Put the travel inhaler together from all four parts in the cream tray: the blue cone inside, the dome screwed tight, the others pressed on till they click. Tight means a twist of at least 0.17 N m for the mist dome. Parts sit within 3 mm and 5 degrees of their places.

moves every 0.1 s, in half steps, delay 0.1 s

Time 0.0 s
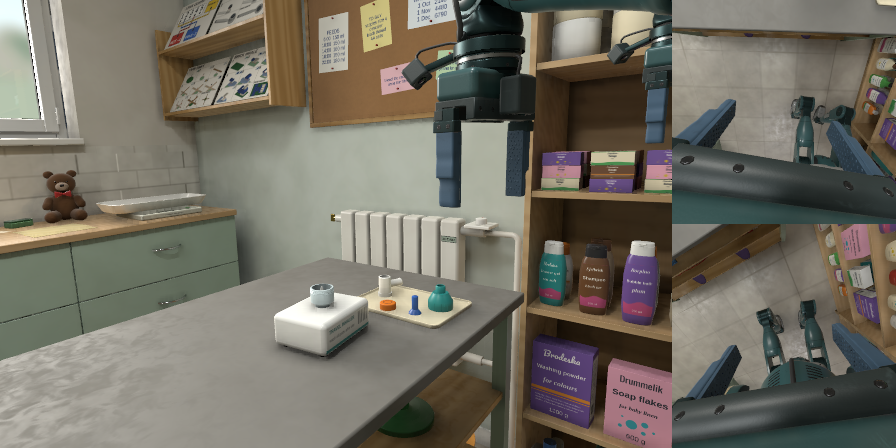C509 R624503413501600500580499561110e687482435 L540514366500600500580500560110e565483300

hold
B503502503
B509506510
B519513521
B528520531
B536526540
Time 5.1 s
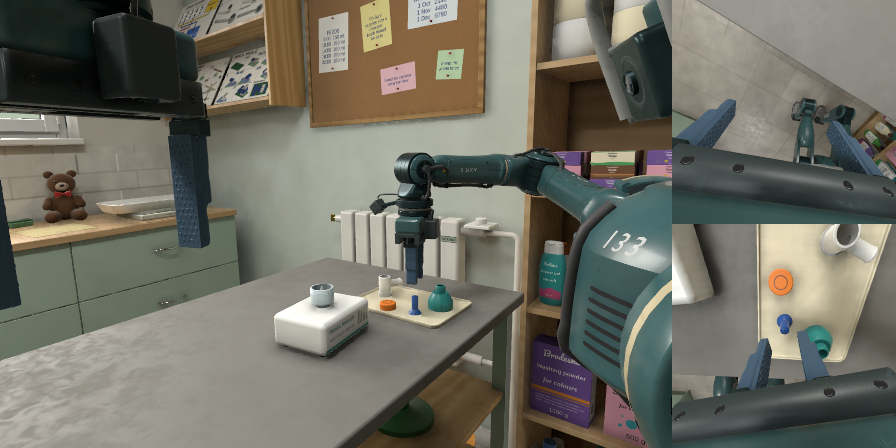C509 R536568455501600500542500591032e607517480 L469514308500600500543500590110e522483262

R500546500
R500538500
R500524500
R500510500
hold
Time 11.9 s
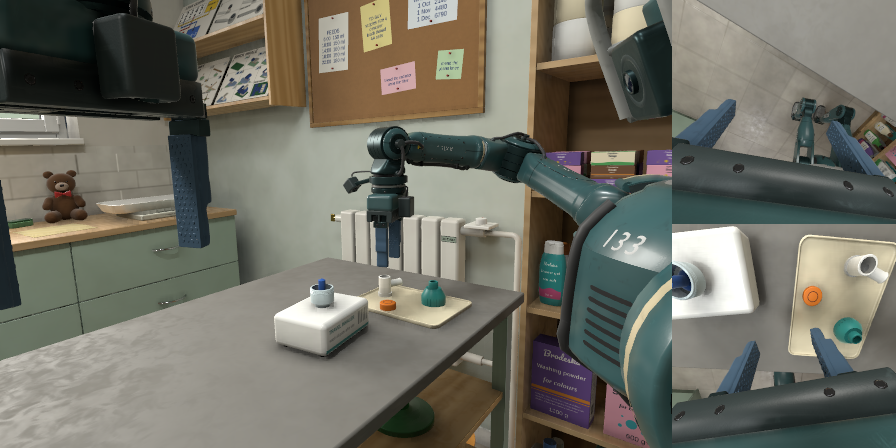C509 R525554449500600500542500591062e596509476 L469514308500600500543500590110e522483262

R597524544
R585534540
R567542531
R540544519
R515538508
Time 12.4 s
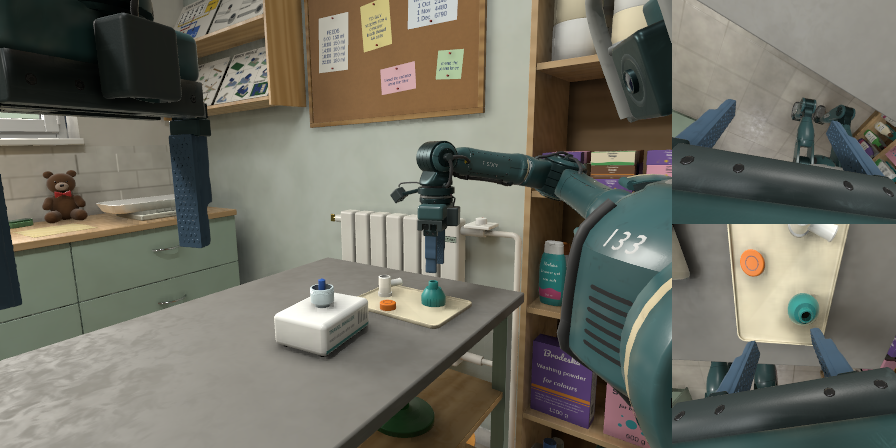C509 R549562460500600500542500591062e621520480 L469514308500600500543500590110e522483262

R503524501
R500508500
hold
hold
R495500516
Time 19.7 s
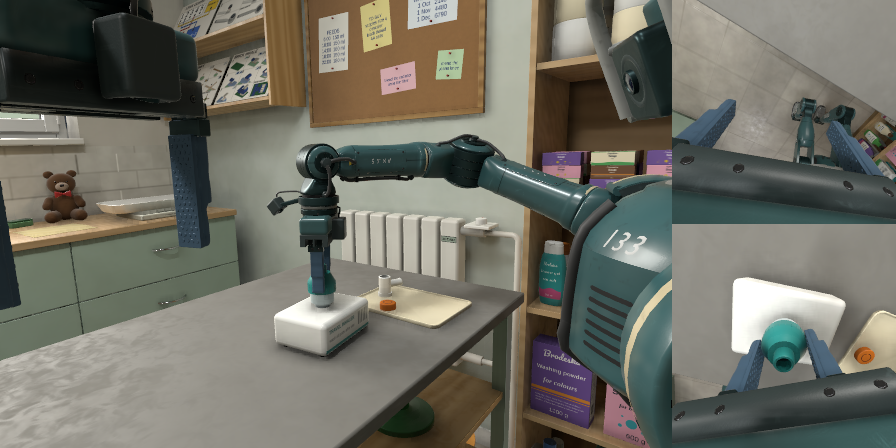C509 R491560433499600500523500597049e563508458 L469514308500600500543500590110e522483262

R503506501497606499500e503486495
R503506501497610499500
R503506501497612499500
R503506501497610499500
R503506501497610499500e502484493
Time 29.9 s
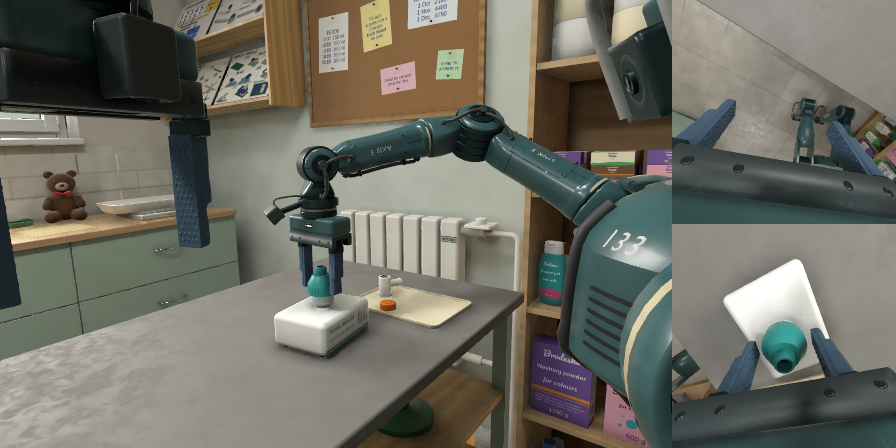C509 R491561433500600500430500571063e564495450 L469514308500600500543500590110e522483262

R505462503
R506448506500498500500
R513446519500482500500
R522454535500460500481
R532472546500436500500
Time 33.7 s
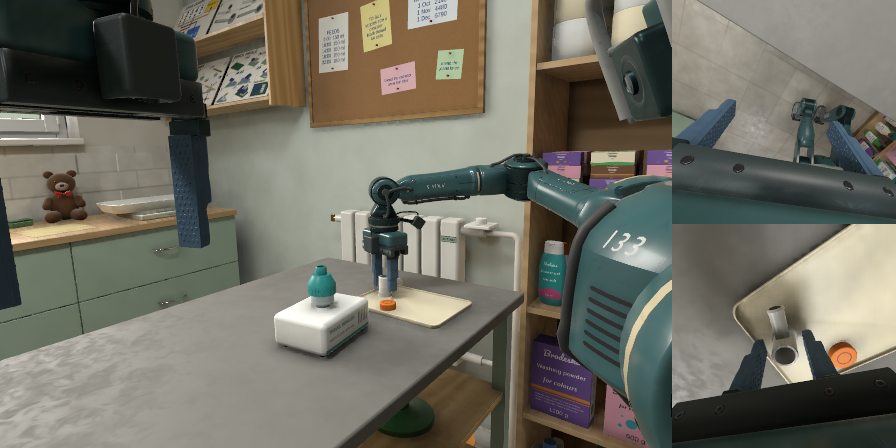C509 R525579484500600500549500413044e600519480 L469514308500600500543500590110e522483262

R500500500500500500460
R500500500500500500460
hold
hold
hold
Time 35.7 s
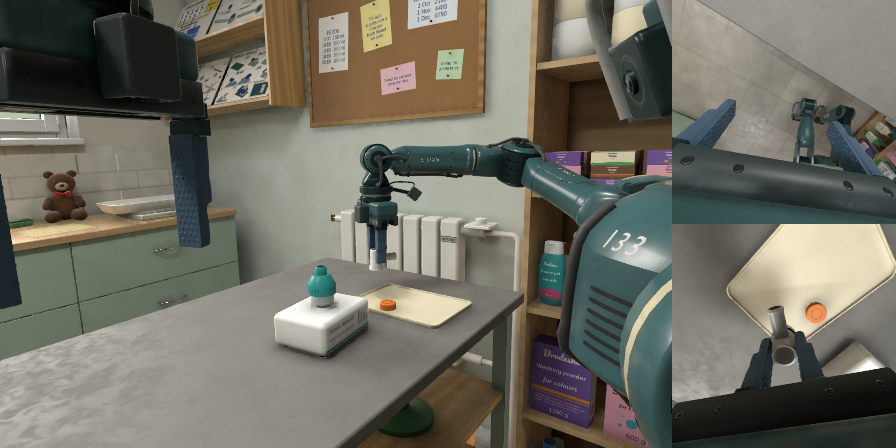C509 R518559474500600500529500404026e595511476 L469514308500600500543500590110e522483262

R443450416500552500500
R442452414498550501500e437458455
R442452412498550501500
R444452413500552500500
R444454413500550500500
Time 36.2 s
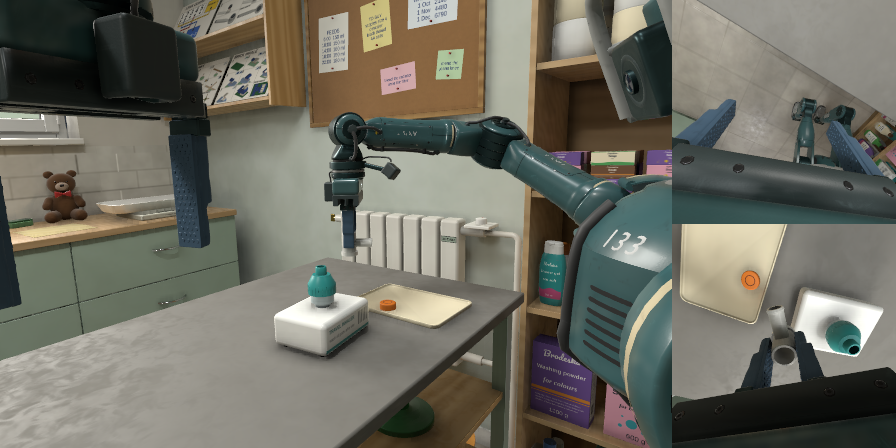C509 R502544449500600500477500403026e576498462 L469514308500600500543500590110e522483262

R447464421500546500500
R454478431500542500500
R470500453498530501500
R484518476498518501500
R493518492498510501500
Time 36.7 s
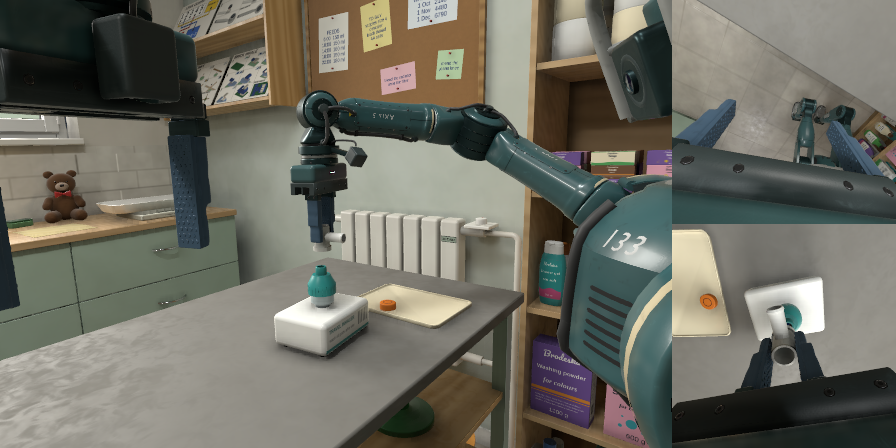C509 R492540434500600500448500414026e565495452 L469514308500600500543500590110e522483262

hold
hold
hold
R500510500
R500518500502498499500
R500520500
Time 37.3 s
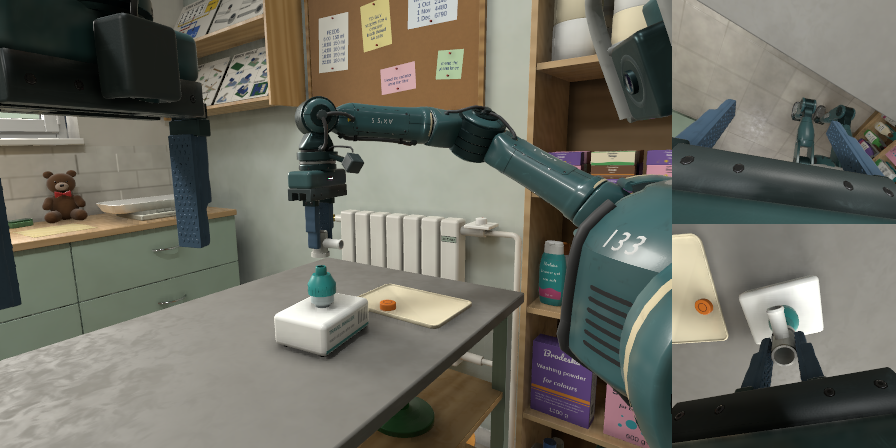C509 R491542433500600500446500416026e564496452 L469514308500600500543500590110e522483262

R498516501500498500500
R501514502
R501514502
R500514500
R500514500
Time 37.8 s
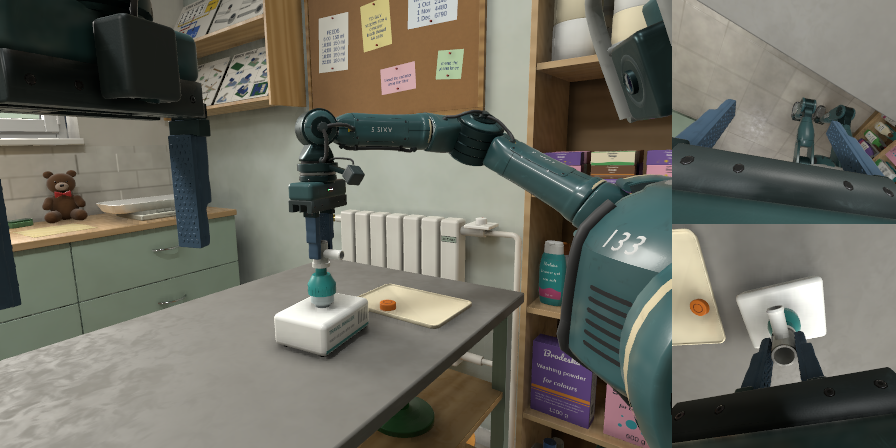C509 R491547433500600500447500415026e564498453 L469514308500600500543500590110e522483262

R500518500
R500522500e501502502
R500524500
R500526500
hold
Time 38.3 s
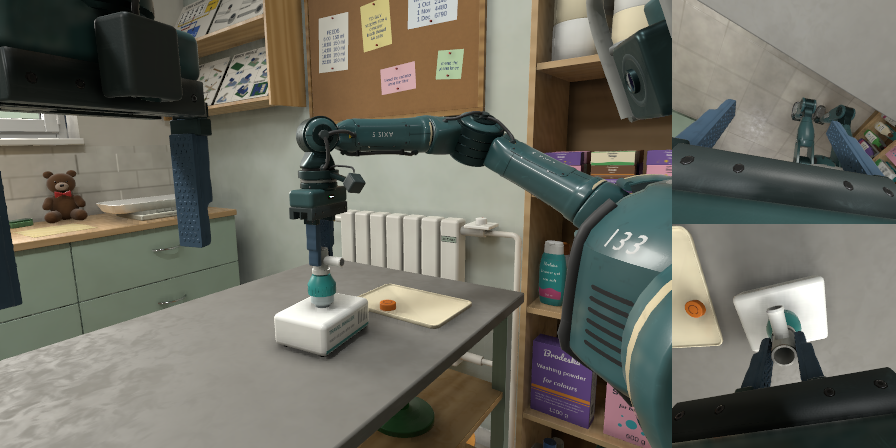C509 R491550433499600500447500415026e564498453 L469514308500600500543500590110e522483262

hold
R500510500
R500504500
R500500500
R500498500
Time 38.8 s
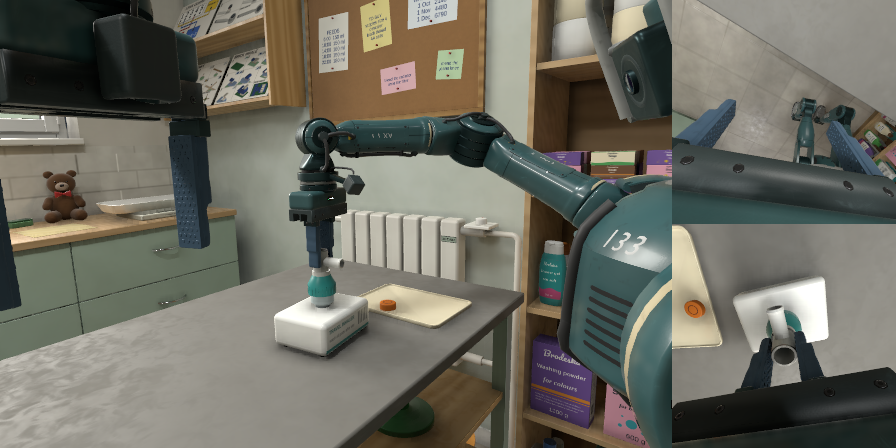C509 R491550433500600500447500415026e564498453 L469514308500600500543500590110e522483262

hold
hold
hold
R500498500500500500518
hold
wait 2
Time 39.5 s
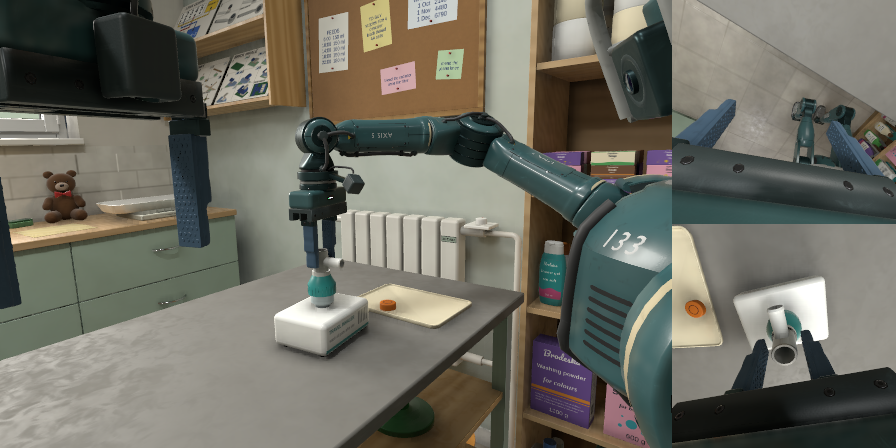C509 R491550433500600500447500415044e564498453 L469514308500600500543500590110e522483262

R500488500
R502468499
R506444504500494500500
R513426513500482500500
R530442528500468500500
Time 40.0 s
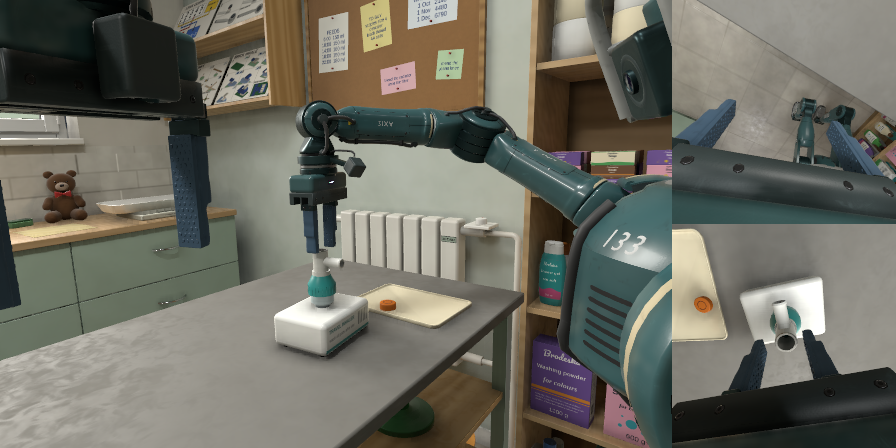C509 R492541434500600500450500413044e565496452 L469514308500600500543500590110e522483262

R554490548500458500500
R564534559500452500500
R564560561500452500500e567528564
R560568556500452500500
R560568554500452500500
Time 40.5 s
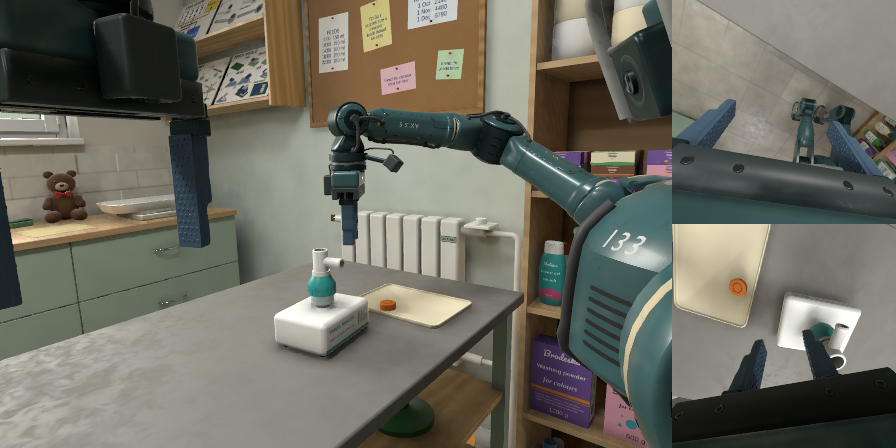C509 R506545447500600500488500401044e578497463 L469514308500600500543500590110e522483262

R559570557500450500500
R558572555500452500500
R551574546502454499500
R542572537502456499500
R525564525500466500500
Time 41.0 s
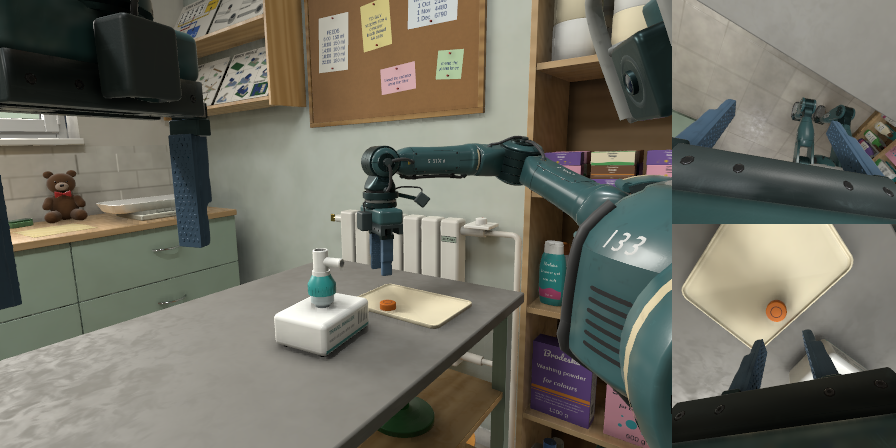C509 R521564461500600500532500405044e594510476 L469514308500600500543500590110e522483262

R513550513500476500500e513518508
R503532503500486500500
R500512500
hold
R500500500
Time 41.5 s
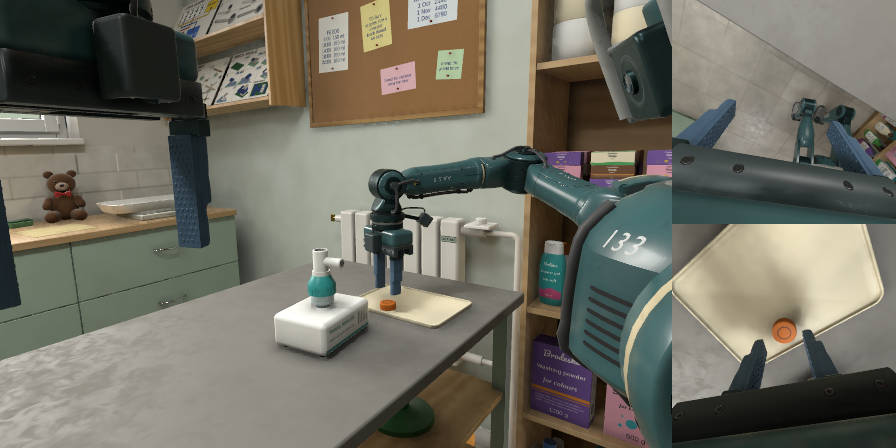C509 R524573463500600500547500412044e598515478 L469514308500600500543500590110e522483262

hold
R500512500
R500534500
R500544500
R500538500
R500522500
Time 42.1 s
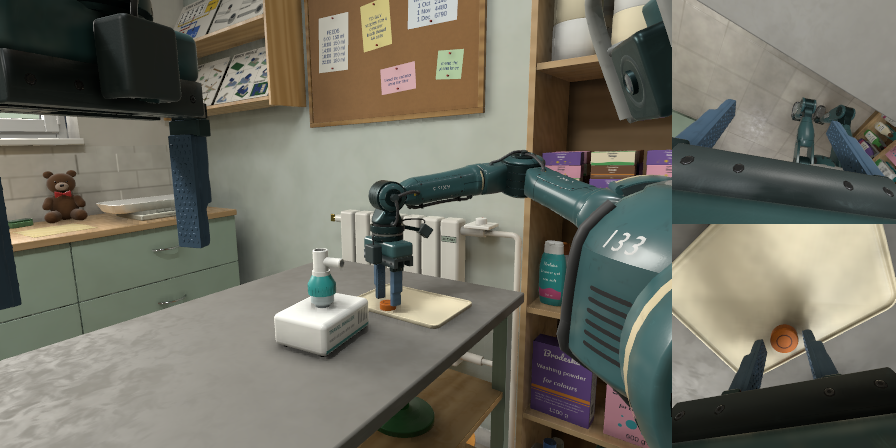C509 R524581463500600500547500412044e598517479 L469514308500600500543500590110e522483262

hold
R499502498
R499500498500500500460
R500500500500500500460
R500500500500500500460
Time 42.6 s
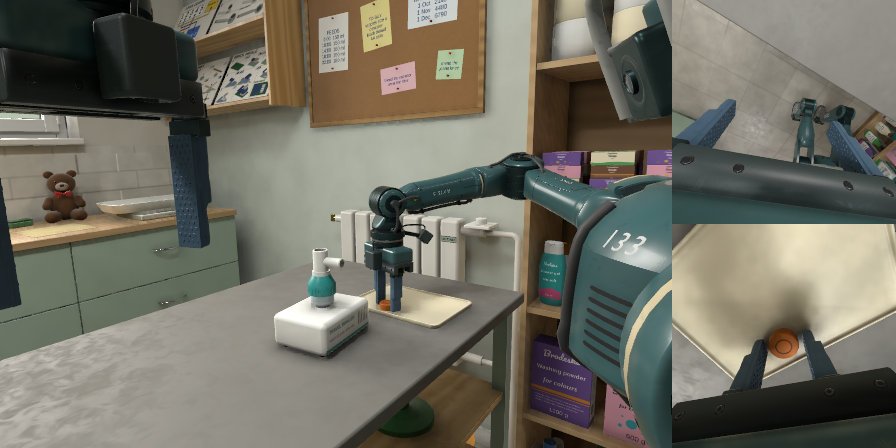C509 R524582463500600500547500412034e598518479 L469514308500600500543500590110e522483262

R500500500500500500466
hold
hold
R500478500
R497456499
R491434492
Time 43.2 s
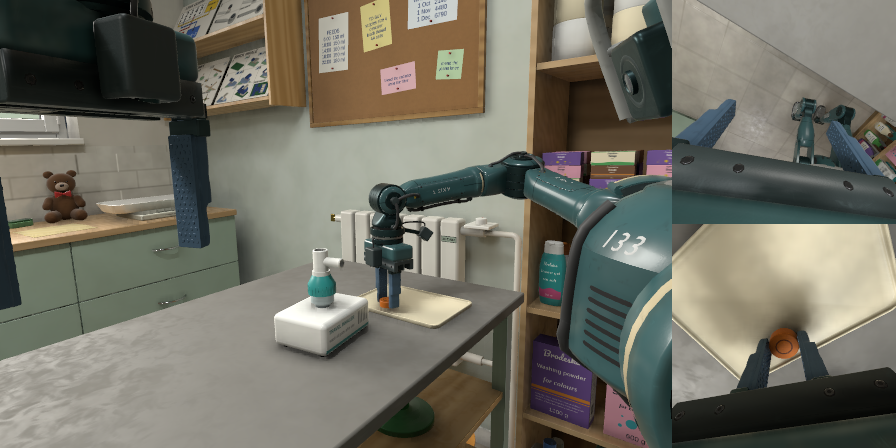C509 R524578463499600500547500412033e598516479 L469514308500600500543500590110e522483262

R482422483e480462485
R467416471
R458420461
R449426454
R445432448
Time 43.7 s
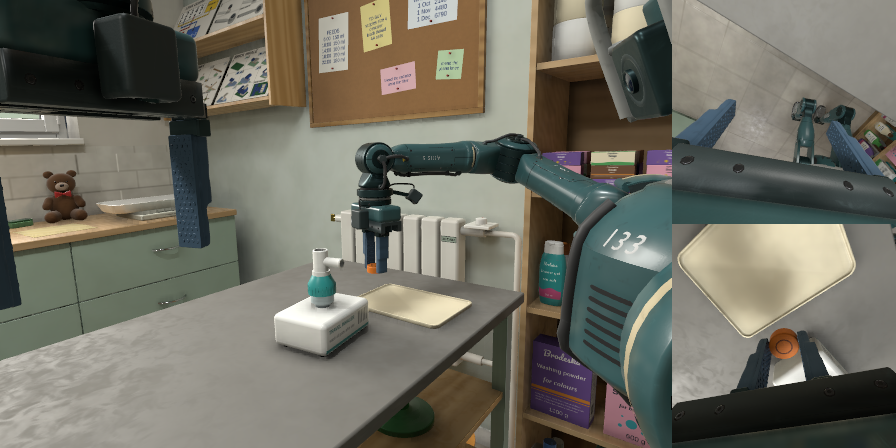C509 R516559456500600500547500412033e591508475 L469514308500600500543500590110e522482262

R443434447
R441434448
R441436448500500500500
R443438447
R446448450e443472436
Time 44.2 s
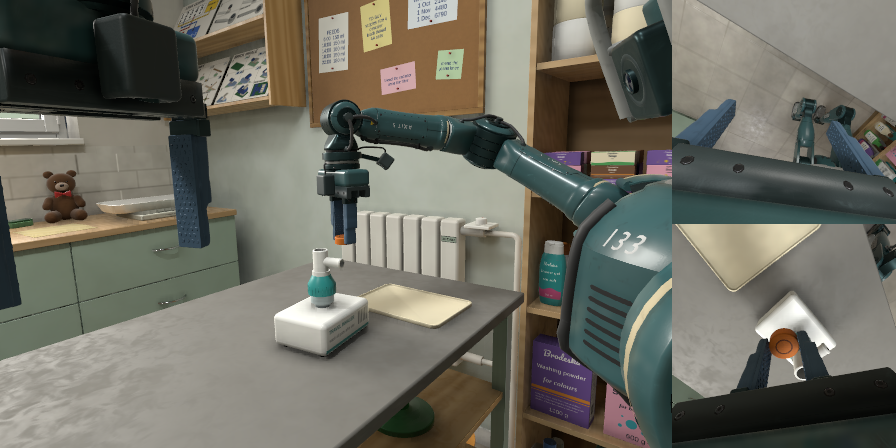C509 R500541442500600500547500412033e574500462 L469514308500600500543500590110e522482262

R452460455
R467488469
R482512485
R492516496
hold
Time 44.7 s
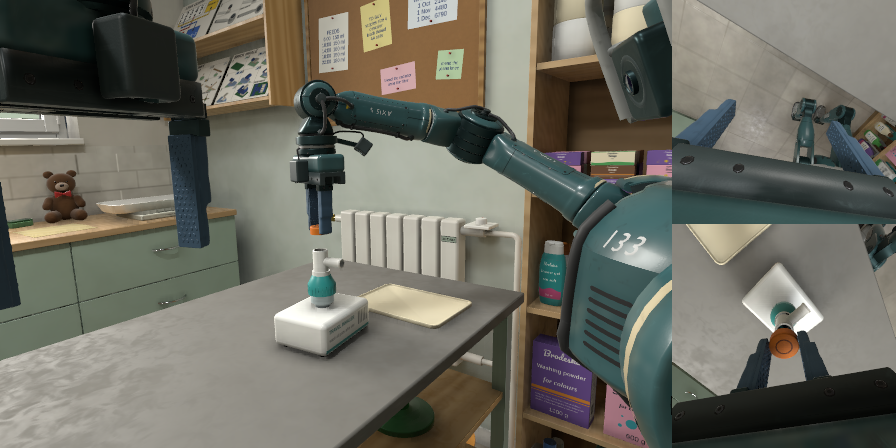C509 R491536433500600500547500412033e563496451 L469514308500600500543500590110e522483262

hold
hold
R500514500
R500526500
R500528500
R500522500
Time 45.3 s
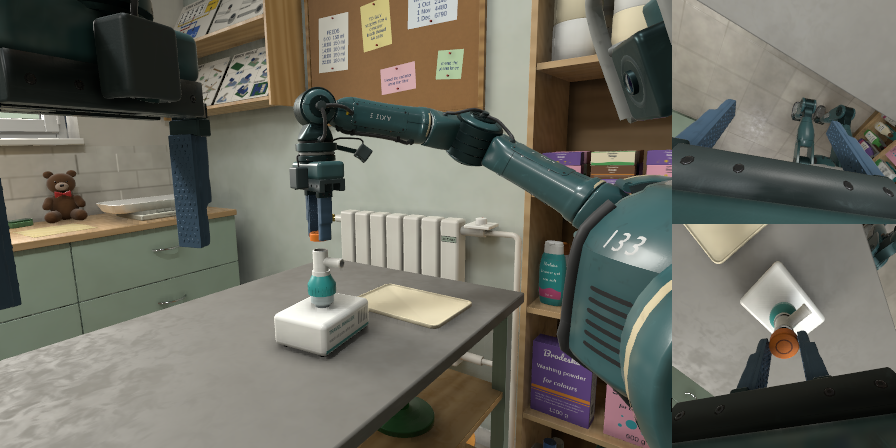C509 R491539433500600500547500412033e563498452 L469514308500600500543500590110e522483262

R500518500
R501514502
R501512502
R500512500
R499512498
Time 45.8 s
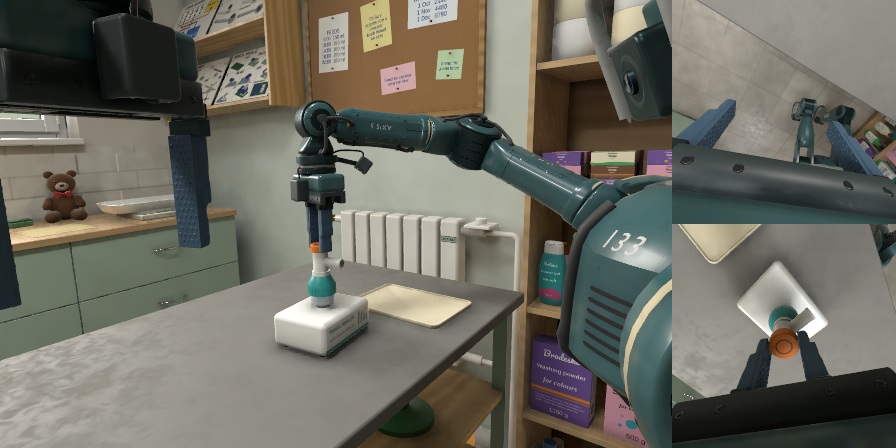C509 R491544433500600500547500412033e563499453 L469514308500600500543500590110e522483262

R500514500
R500516500
R500520500
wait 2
R500512500
R500504500
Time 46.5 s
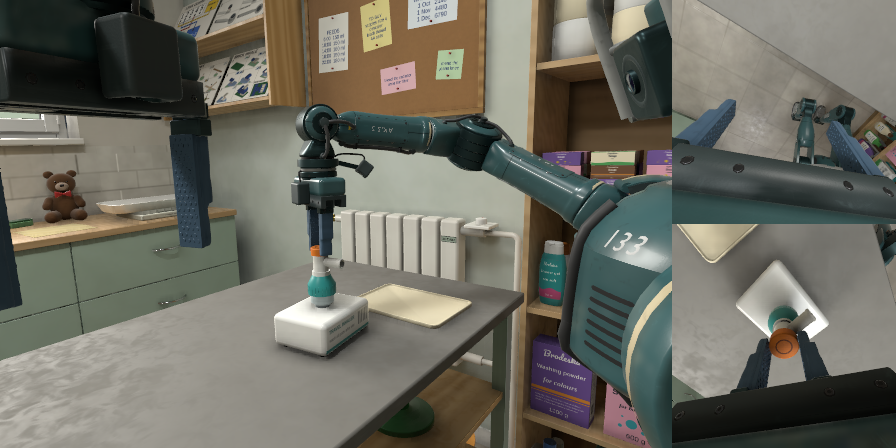C509 R491545433499600500547501412033e564500454 L469514308500600500543500590110e522483262

R500502500
R500500500
R500498500
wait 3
R500498500500500500515
R502498499500500500513
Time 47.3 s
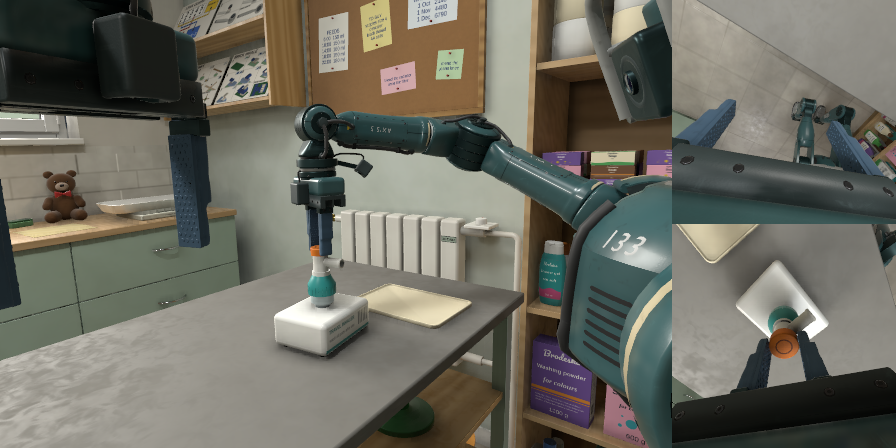C509 R491545433500600500547500412033e563500454 L469514308500600500543500590110e522483262

hold
R500500500
R500498500
R500480500
R502456499
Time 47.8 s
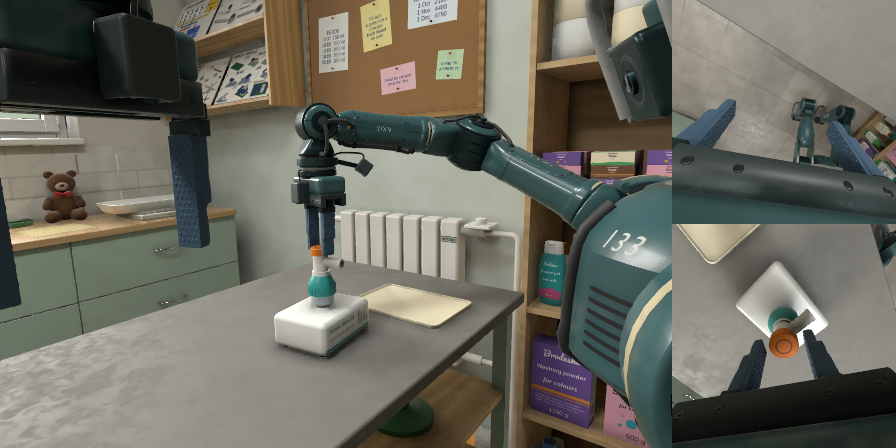C509 R491543433500600500547500412046e563499453 L469514308500600500543500590110e522483262

R516434497
R531424492
R547432489
R557450488e542468512
R553468489
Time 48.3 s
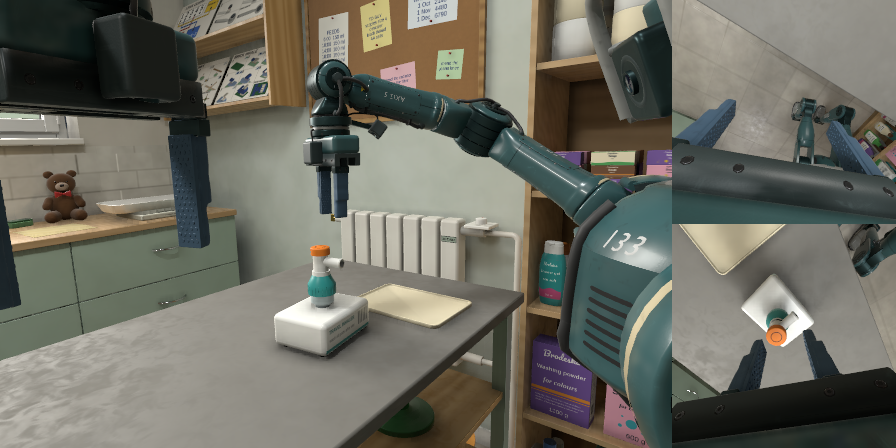C509 R500526431499600500547500412046e570491453 L469514308500600500543500590110e522483262

R539480491
R522492495
R506498498
R500500500
hold
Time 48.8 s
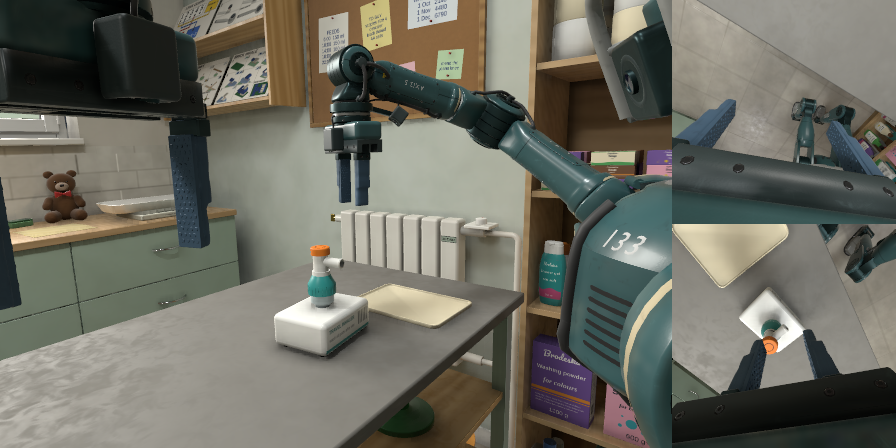C509 R506523430500600500547500411046e574490455 L469514308500600500543500590110e522483262

hold
hold
hold
hold
hold
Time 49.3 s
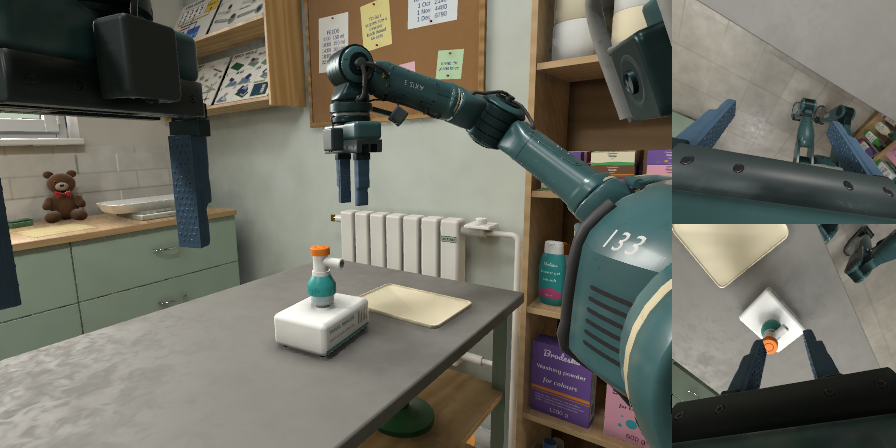C509 R506523430500600500547500412046e574490455 L469514308500600500543500590110e522483262

hold
hold
hold
hold
hold
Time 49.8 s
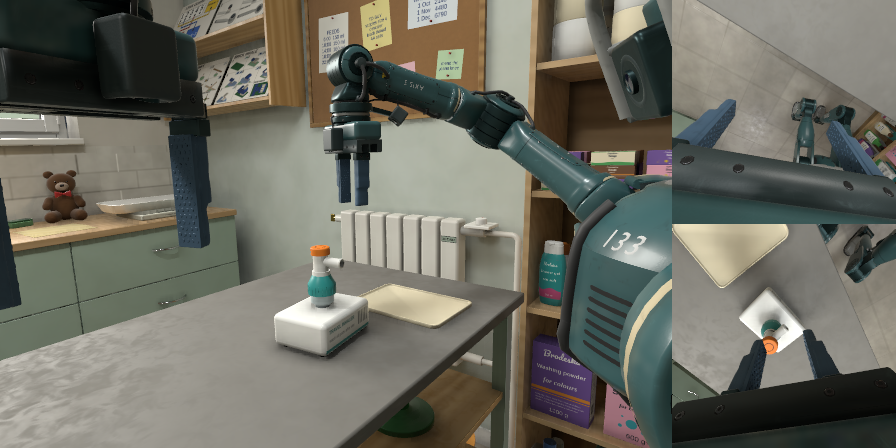C509 R506523430500600500547500411046e574490455 L469514308500600500543500590110e522483262

done
